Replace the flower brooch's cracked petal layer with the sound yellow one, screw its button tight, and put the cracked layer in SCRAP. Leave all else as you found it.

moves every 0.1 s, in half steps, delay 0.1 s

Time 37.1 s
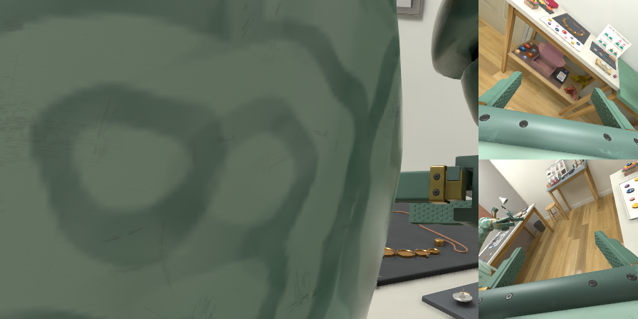C513 R529544395422522559563535570110e546555300 L405552415570541558570470436110e360545313

hold
B501501499
B503503497
B505506494
B508510491
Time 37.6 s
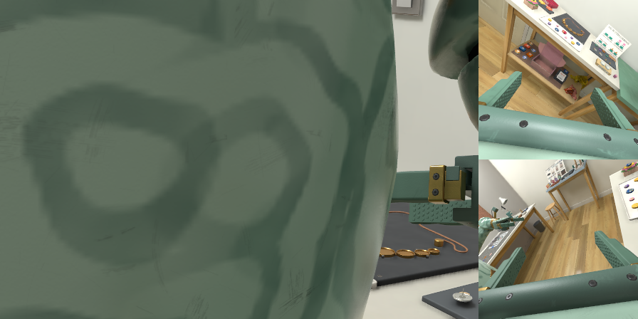C513 R528544396423521560563534569110e545555300 L405552416571541558570470435110e359545314

B511514488
B514517485
B517519483
B520522480
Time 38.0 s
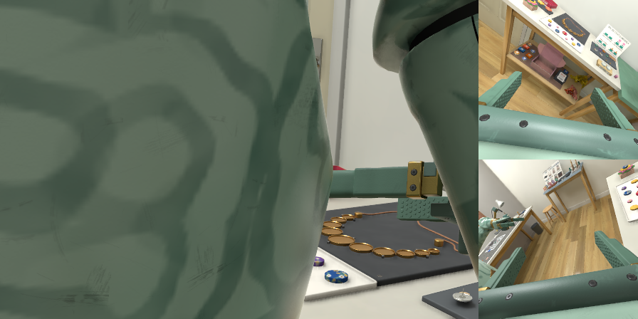C513 R526544399425522563566534567110e540555302 L403552424573541555568470433110e354545322

B522526477
B524529474
B527531472
B529533469
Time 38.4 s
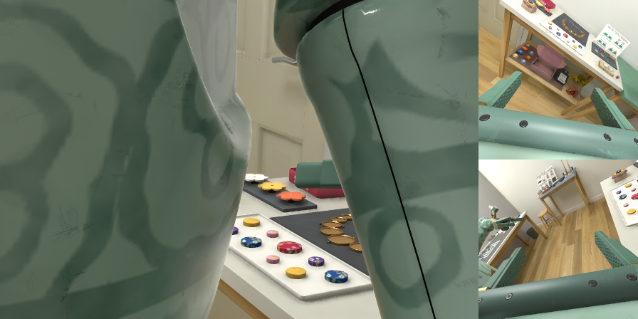C513 R521544405430522568570534562110e529555307 L400552438576541550563470428110e345545339

B531535467
B534538465
B536541463
B537542461
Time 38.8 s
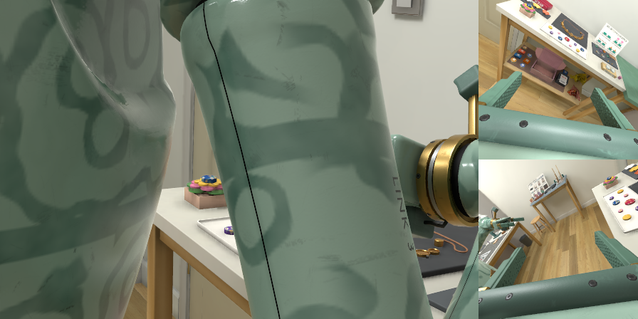C513 R516544414436521574576534555110e515555315 L399552458581541542556470422110e335545365

B538543460
B540545459
B542547457
B543547456
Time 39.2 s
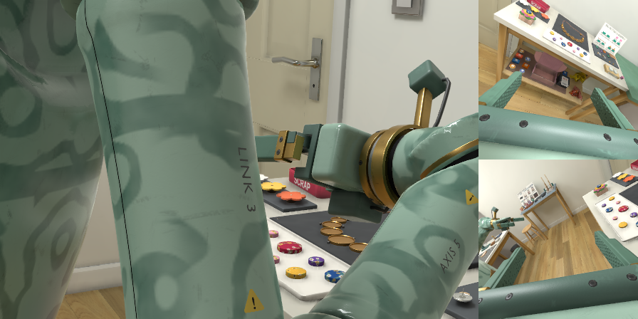C513 R509544427447522582583534544110e494555331 L399552487586541531545470416110e323545406

B544549455
B544549455
B545550453
B544549454
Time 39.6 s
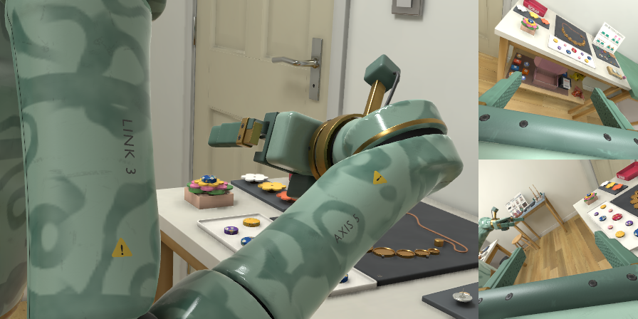C513 R505544439457522588587534535110e481555343 L403552511589541521535470411110e318545435

B545550453
B545550454
B545550454
B544549455
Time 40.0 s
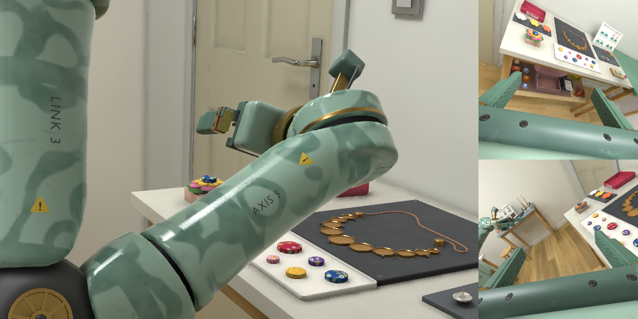C513 R502544454471522593591534521110e462555366 L412552541591541507521470407110e317545484

B543548456
B542547456
B541546457
B540545458
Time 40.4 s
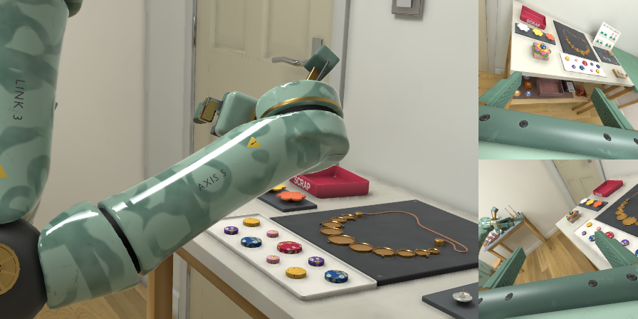C513 R502544468483522596593534509110e450555385 L423552566591541496509470405110e321545521

B539543460
B537541462
B535540464
B533538466
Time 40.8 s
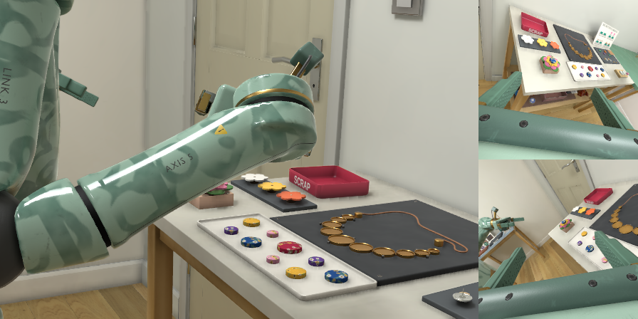C513 R503544480494522597594535499110e442555404 L436552586590541485498470405110e329545553

B531535468
B529533469
B526530472
B523527475
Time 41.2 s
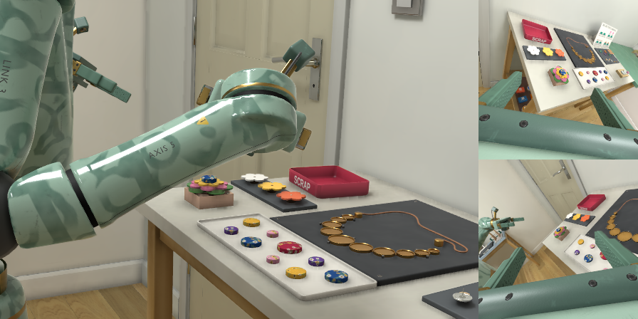C513 R504544489501522598593535491110e438555416 L446552600589541478490470405110e336545572

B521525478
B519522480
B516519483
B513515486
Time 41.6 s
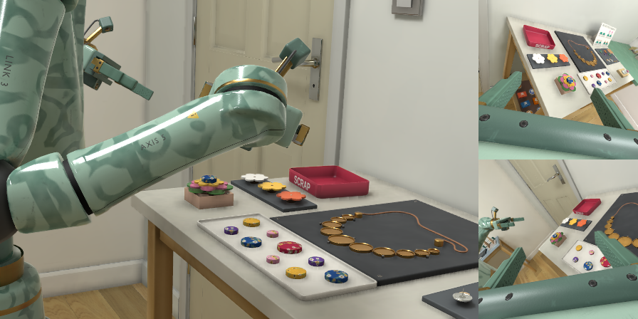C513 R506544496508522597593534485110e435555429 L455552611587541472484470406110e345545593

B510512489
B508509492
B505506495
hold
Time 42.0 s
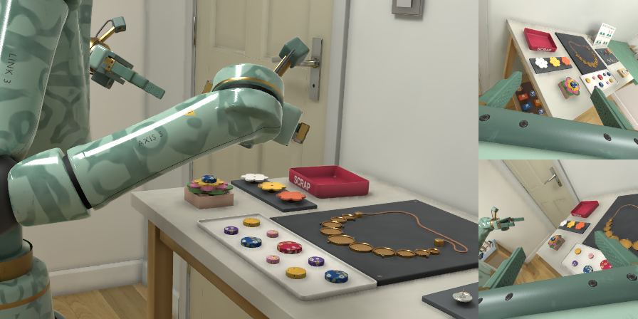C513 R507544499510522597592534482110e434555434 L459552614586541470482470406110e349545600

hold
L499498497
hold
hold
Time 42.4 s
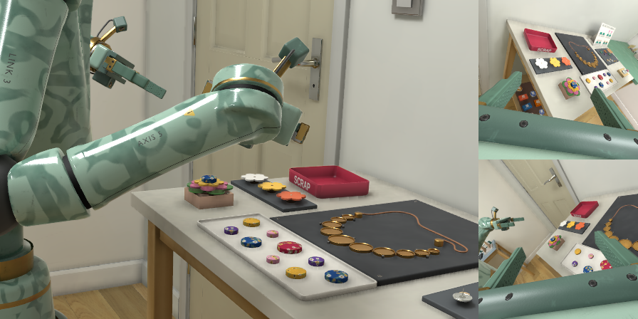C513 R507544498510522597592535482110e434555434 L459552614586541470482470406110e349545600

hold
hold
R500498508502498507460 L502498501498504499460
R498498520503496516460 L504498501494508498460
R494496538506494529460 L508496502490516497465
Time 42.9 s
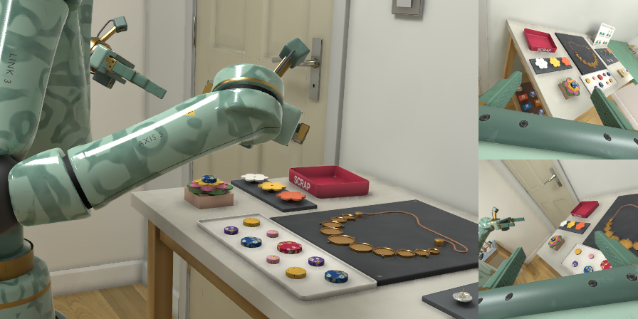C513 R507544499510521597592536483108e434556434 L459552614586541469481470407101e349545600

R491494554508492542469 L510492503489524496500
R487492567506488554500 L511492506487530500500
R484490577504484560500e551520543 L510492507489532503500
R482486578497482562500e555518547 L512494508496532507500
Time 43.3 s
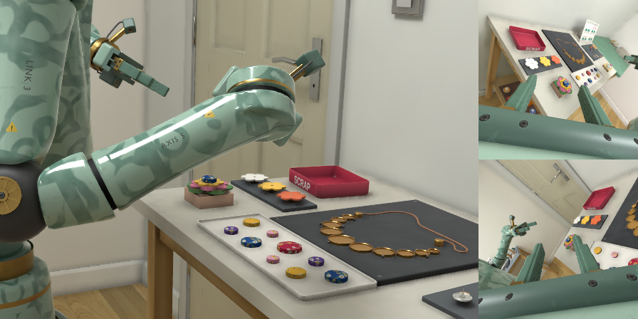C513 R505543510498518598578561490046e441558438 L461551615580537453466463413066e353544609

R477486579492482560500e556514547 L512494510501530511500
R474486576486482557500e555508545 L510494509505528516500
R473488573481484555500e555506547 L509496511509524519500
R471488571475484553500e555502547 L510500514514518521500
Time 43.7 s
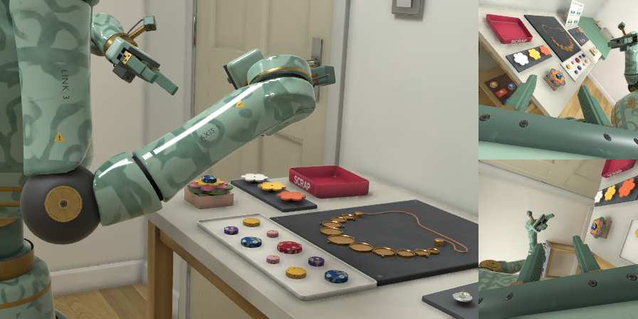C513 R500540526478517596546588495046e452561448 L463550617565542436451459423066e362538625

R468490568470486549500e554500548 L512500516520514523500
R467492565465488544500 L512498516524508524500
R466494563462492540500 L511500518525502527500
R467496559457496537500 L512500521528496525500
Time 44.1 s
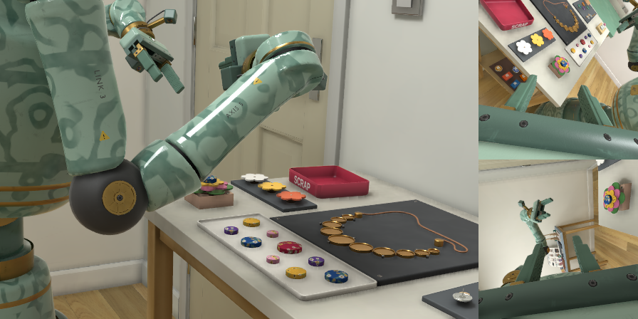C513 R494538541461525589514597478046e464561458 L466550620550559437449460423066e369528637

R466500554454500534500 L512500523530490526500
R467504552451504529500 L514498523530484524500
R470506549450508526500e553480540 L514498523531478522500
R472508548449514522500e564470529 L516498524531472522500
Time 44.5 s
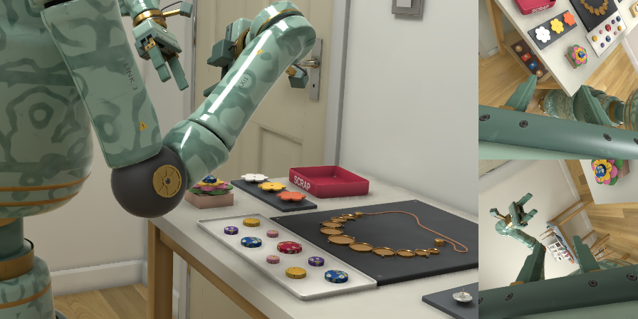C513 R486539554452544576489583445046e477557470 L469550625539581457464470412066e377519645

R476512543448520517500e571462520 L516496524531468520500
R479514540448524511500e573456521 L516494524530464518500
R482518536450530507500e571452527 L514496523529460515500
R487520534451536503500e566446531 L514496523526456512500
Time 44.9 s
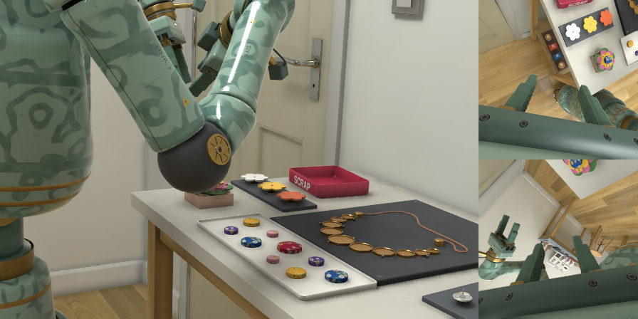C513 R481541563456565562471555422046e492549475 L472550630534593485489487401066e385516647

R494520532452542500500e562440536 L514494523524452510500
R499520529458546495500e559436539 L512492521519456506500e535482509
R504522528463552492500e554434542 L510494516516462503500e528474511
R511520526466556487500e547430544 L507496513510472501500e520476510
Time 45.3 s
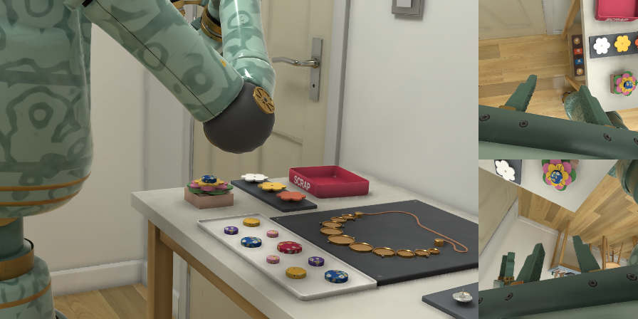C513 R480546569471582550450531419046e501539481 L475549634529595507518502402066e391515648

R517518524471558485500e539426550 L504496508506482500500e513486504
R519516519478554485500e530432545 L501498504
R519512514486548485500e525434539
R516506509492534487500e519448527
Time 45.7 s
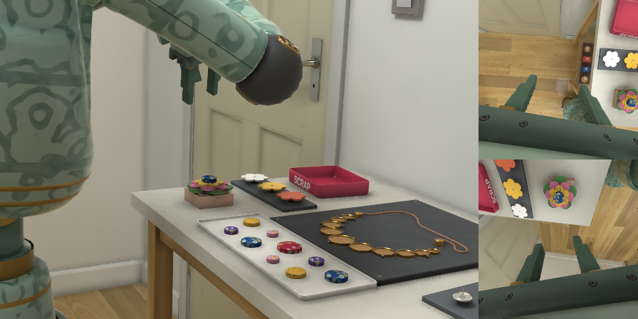C513 R483550574498593537424523439046e509525491 L476548636527595517532507406066e394511650

R511502506496522492500e511464518
R504500501499510497500e504484508
R500500500
hold
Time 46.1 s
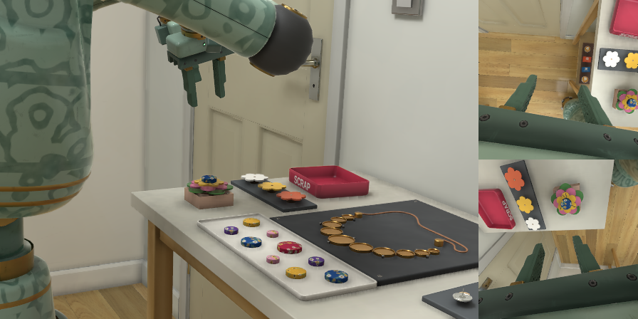C513 R486551576510594533416526453046e512517495 L476549636527595517532507406066e394511650

R498500499500500500500
hold
R500508500e504506501 L500510500e503500505
R500524500e508522502 L500526500499500502500e501508509
R500542500e510540503 L500542500e503522509
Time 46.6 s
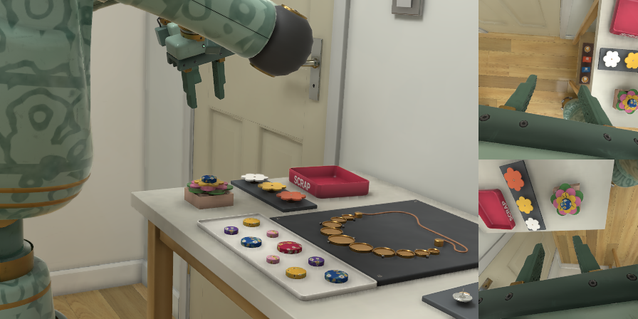C513 R486552576510594533416526453046e512517495 L476550636527595517532507406066e394511650

R502552501e510548503 L500550500e501532509
R501556498e510552503 L500556500e500538508
R501548498e511546506 L498548499e501536509
R500544500499500502500e513544506 L498544499e501536509
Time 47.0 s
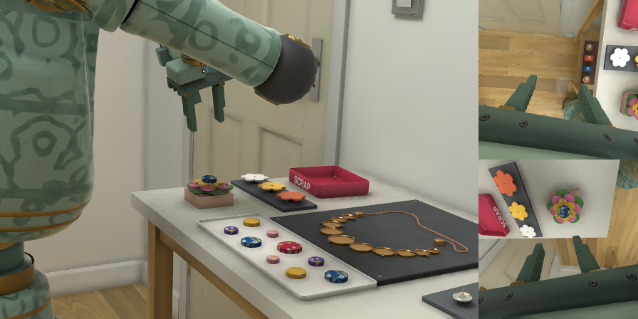C513 R486563576510594533416526452046e514527496 L476561637526595516532507406066e394517652

R500542500e512542508 L500542500e504538508
R498540499500500500500e514540509 L500540500e504536508
R498538499e516538509 L499538497e503536509
R498528499e517532512 L499528497e503532509
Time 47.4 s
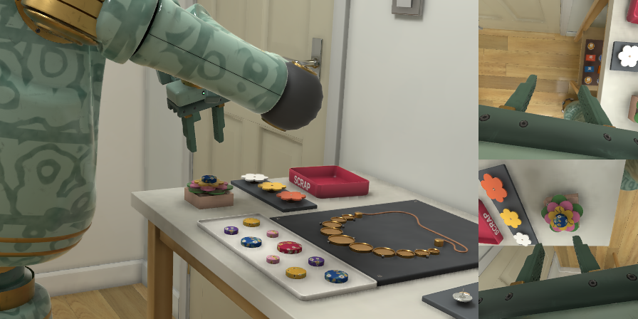C513 R486572576510594533416525453046e517536497 L476570637526595516532507406066e395525653

Re512518508
L498500499
R498496499501500498500
hold
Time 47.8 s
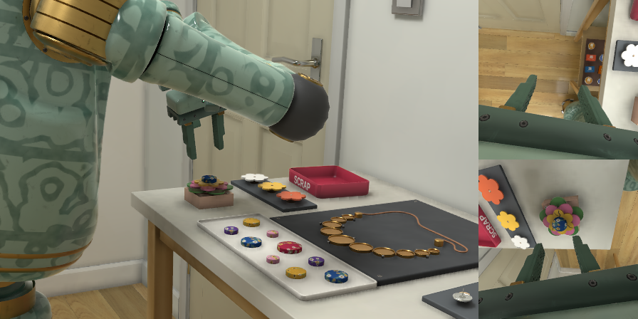C513 R486575576510594533416526453046e519540499 L476572636526595516532507406066e395529655

hold
R501504498497502501500
R501504498497508503500e503490505
R501506498494514505500
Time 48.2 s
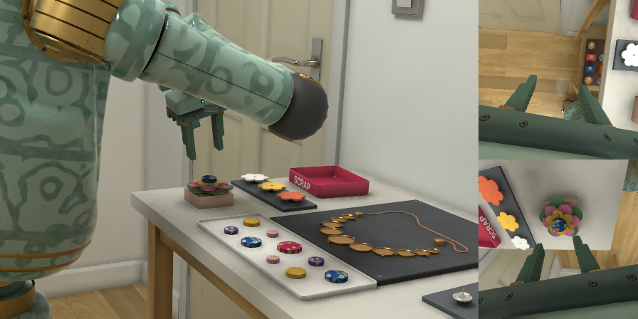C513 R486575576510594531415525454046e519539500 L476573636526595516532507406066e395529655

R503508499491518508500e498486512
R503510499487522508500e495492515
R504510499487526508500
R503512499487528508500
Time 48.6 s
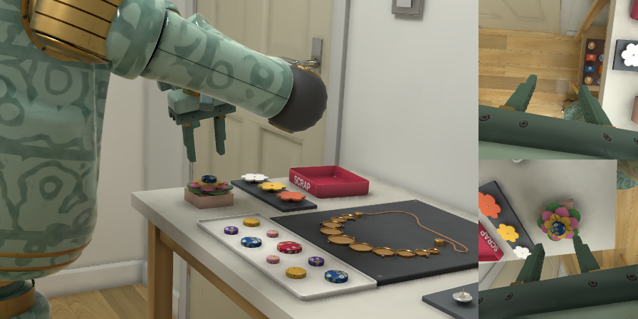C513 R487577576509597522407516467046e518537503 L476573636526595516532507406066e395529655

R503510499487526508500
R503510497487526508500
R503510499489526509500
R503510499489526509500
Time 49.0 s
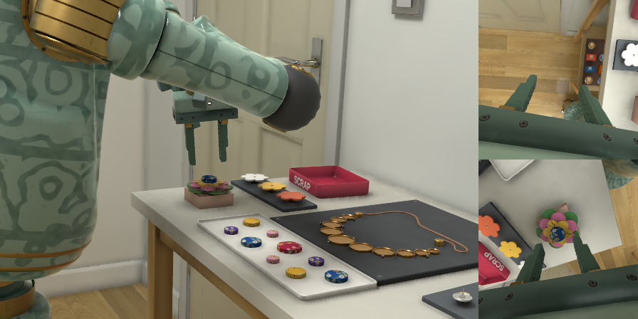C513 R487579575507599513402509482046e517538505 L476573636526595516532507406066e395529655

R503512499487526508500
R503512499487524508500
R501514498489522507500
R501516498492516506500
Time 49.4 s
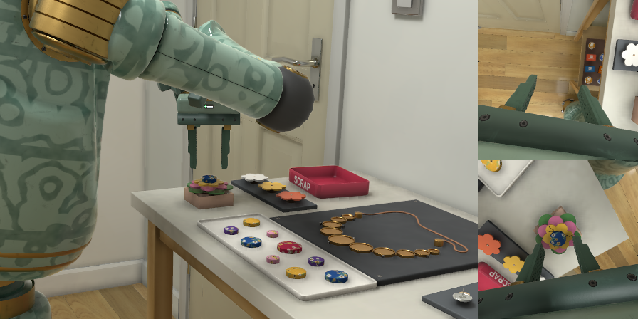C513 R488582575501600502400501501046e515539508 L476573636526595516532507406066e395529655

R501516498497510503500
R500510500499504502500
hold
hold
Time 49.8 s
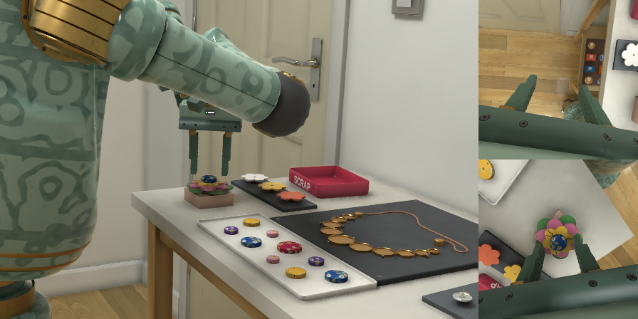C513 R488585575499600500400499506046e514540508 L476573636526595516532507406066e395529655

hold
R500504500
R500510500
R500512500
R498512499
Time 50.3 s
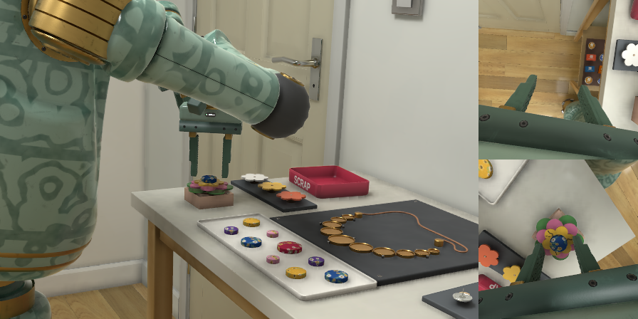C513 R488587575500600500400500506046e513541508 L476573636526595516532507406066e395529655

R498508499
hold
hold
R500498500
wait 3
R498498499
hold
hold
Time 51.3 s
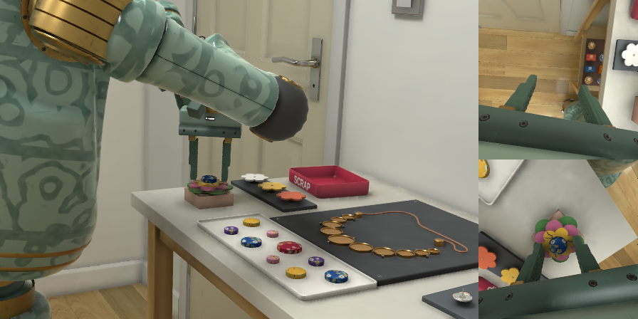C513 R488588575500600500400499506046e513542508 L476573636526595516532507406066e395529655

hold
R500498500500494500477
R500498500500484500500
R500500500500470500500
R501500498500456500500
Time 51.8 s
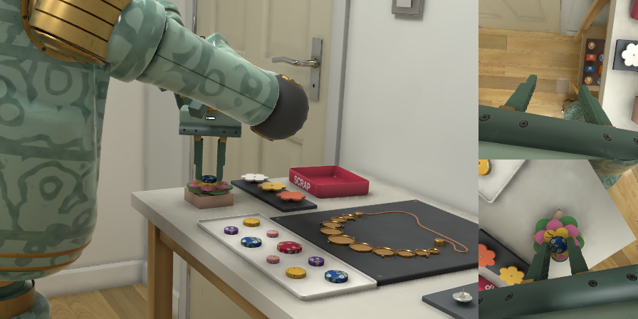C513 R488587576499600500400499498027e514541508 L476573636526595516532507406066e395529655

R499502497501436498500
R499504497501412498493
R501504498500396500504
R500504500498390499500
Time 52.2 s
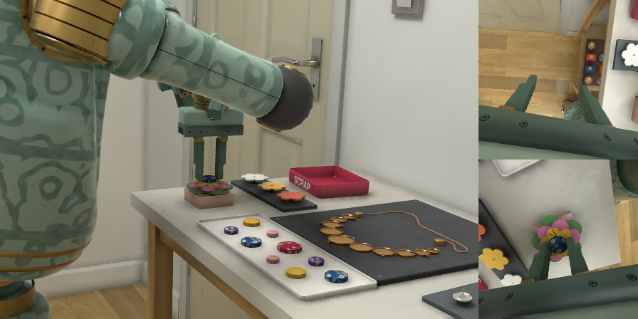C513 R488587576500600500414500448027e516535508 L476573636526595516532507406066e395529655

R500504500501388498500
R499504497501388498500
R501504498501390498500
R500504500500388500500
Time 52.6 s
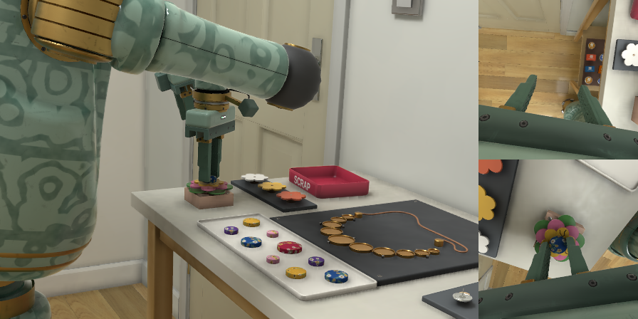C513 R488587576500600500477500403027e518528510 L476573636526595516532507406066e395529655

R500504500500388500500
R498504499503388499500
R498504499503388499500
R498504499502386501500
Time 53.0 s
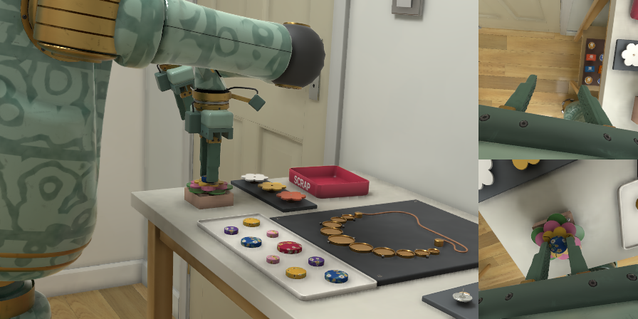C513 R488587575500600500553500415027e519521511 L476573636526595516532507406066e395529655

R498502499500388500500
R498502499500388500500
R498504499500388500500
R498502499499388502500
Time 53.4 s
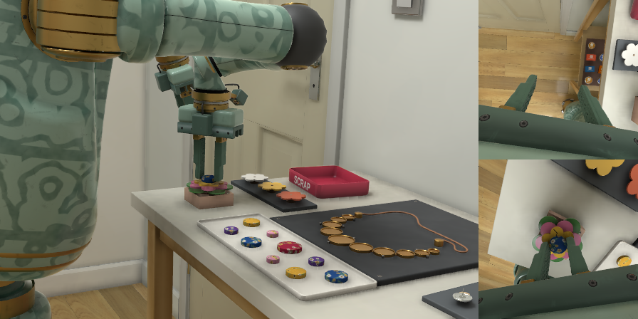C513 R488587576500600500595499470027e518516512 L476573636526595516532507406066e395529655

R498502499499388502500
R498502499501388503500
R498502499502388501500
R498502499500390500500
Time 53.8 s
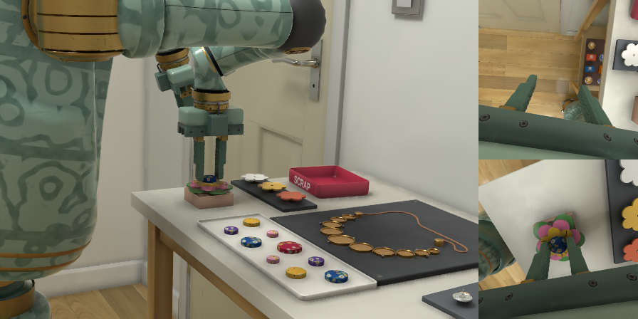C513 R488587576500600500588500548027e518510513 L476573636526595516532507406066e395529655

R498502499500388500500
R498502499499386502500
R498500499500388500500
R498500499500390500500
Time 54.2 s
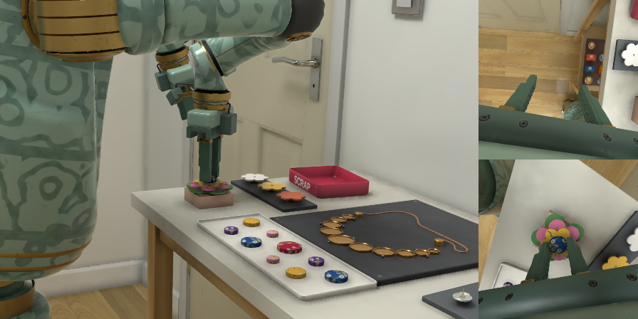C513 R488587576500600500517500599027e517505514 L476573636526595516532507406066e395529655

R498500499498388499500
R498502499498390499500
R498502499500388500500
R498502499500388500500
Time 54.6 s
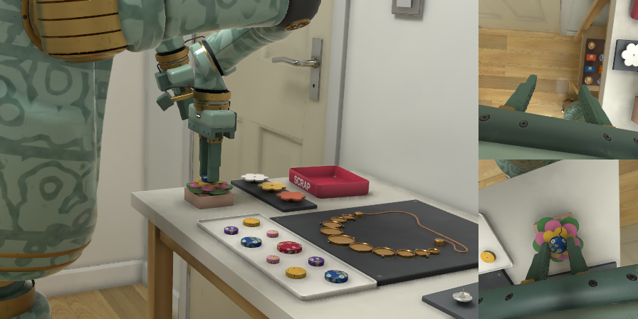C513 R488587576500600500449500586027e516502516 L476573636526595516532507406066e395529655

R498502499500388500500
R498502499500390500500
R499502497500412500500
R499502497500454500500
